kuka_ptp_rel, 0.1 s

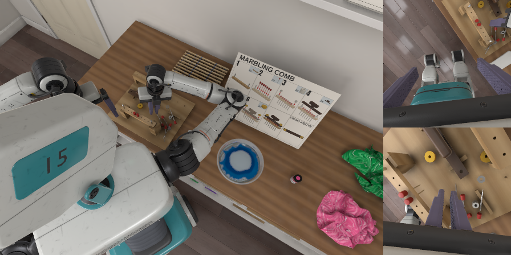R joints 48 66 -41 125 -93 97 68, 373 -263 69, 5 18 -98, -28 -94 -19, 14. L joints 129 4 -84 90 -50 97 -89, 301 -53 313, 0 0 -100, 0 -100 0, 128. Torso joints 297. Base. Camera -125 -171 993, 34 -20 -92, -51 -86 0

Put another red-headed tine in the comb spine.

R: PTP_REL {A1 3.00, A2 -0.79, A3 -3.52, A4 -0.08, A5 -0.85, A6 1.67, A7 -1.46}
L: PTP_REL {A1 0.13, A2 -0.08, A3 0.10, A4 -0.31, A5 0.11, A6 0.23, A7 -0.10}
SET_torso({t1 -1.8})
